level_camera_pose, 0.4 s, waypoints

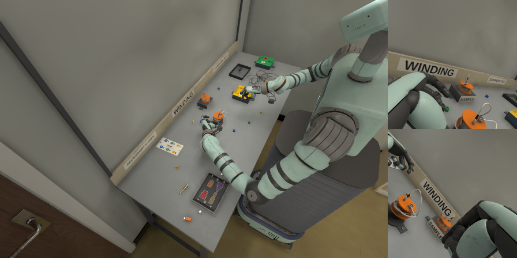R 246 779 853, -40 91 12, -87 -42 26, 0, tips 18 37 68, 15 39 104, 5 37 63. L 77 806 727, 59 34 73, 77 4 -64, 32, tips 13 -9 93, 13 -71 94, 6 -36 62. Base. Camera 906, -3 77 64, 100 3 0
R561695463460591512413458526000t500500500i500500500m500500500 L519702432559534573577504436032t500500500i500500500m500500500 B500500500

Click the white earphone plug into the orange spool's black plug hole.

R561695463460591513413458527000t501501500 L517698425549556567575512435035t500503500i500499501
